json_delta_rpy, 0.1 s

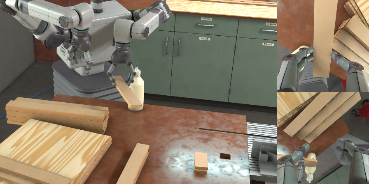R 500 -316 248, -16 4 -99, -98 -14 16, 71, tips 0 -45 145, 12 43 146, -12 43 146. L 580 -170 169, 4 -8 -100, -20 -98 7, 41, tips 0 28 145, 12 -30 146, -12 -30 146. Camera 2029 -1092 961, -74 52 -44, 56 83 3

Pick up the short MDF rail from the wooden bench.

{"left": {"position": {"x": -6.1, "y": -1.3, "z": 2.4}, "rotation": {"roll": -0.4, "pitch": -0.1, "yaw": -4.1}, "grip": 0.21}}
